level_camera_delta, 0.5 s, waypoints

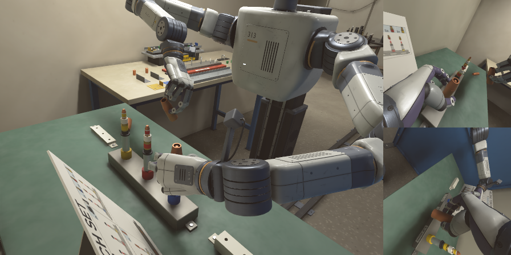R -39 313 690, -36 91 -20, 70 12 -71, 20, tips 13 28 124, 23 63 124, 5 62 125, -10 43 56, -22 42 51. L -8 343 466, -2 53 85, 100 1 2, 38, tips 15 -20 124, 24 -73 125, 6 -73 125, -10 -41 66, -21 -39 60. Base. Camera 502, 3 48 88, 100 -7 0

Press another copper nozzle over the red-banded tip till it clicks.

R467451395475543552485t504538484i498485494m500477488r500500500l501499501 L500500500t500500500i500499500m500501500r500500500l500500500 B500500500
